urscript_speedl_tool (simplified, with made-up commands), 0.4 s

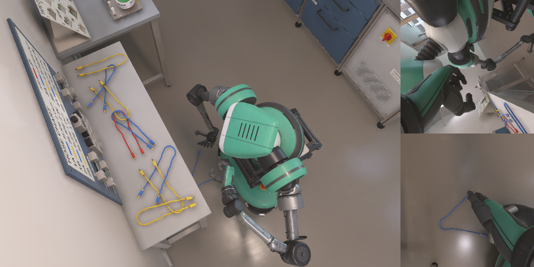R -28 2004 634, -26 62 -74, -5 75 66, 30, tips 55 104 74, 27 144 97, 4 153 102, -18 145 97, -40 123 85. L 28 1298 362, -73 30 62, -64 0 -76, 14, tips 18 -26 106, 17 -68 108, 6 -43 74, -10 -40 66, -21 -39 60. Base. Camera 2209, -2 93 36, 100 2 0

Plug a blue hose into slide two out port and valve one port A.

right: speedl(in_tool([0.000, 0.000, 0.000, 0.00, 0.00, 0.00]), a=5)
right: rq_move(175)
right: set_thumb([0.000, 0.000, 0.000])
right: set_index([0.000, 0.000, 0.000])
right: set_middle([0.000, 0.000, 0.000])
right: set_ring([0.000, 0.000, 0.000])
right: set_little([0.000, 0.000, 0.000])
left: speedl(in_tool([0.000, 0.000, 0.000, 0.00, 0.00, 0.00]), a=5)
left: rq_move(217)
left: set_thumb([0.000, 0.000, 0.000])
left: set_index([0.000, 0.000, 0.000])
left: set_middle([0.000, 0.000, 0.000])
left: set_ring([0.000, 0.000, 0.000])
left: set_little([0.000, 0.000, 0.000])
set_base([0.139, -0.040, 0.000])
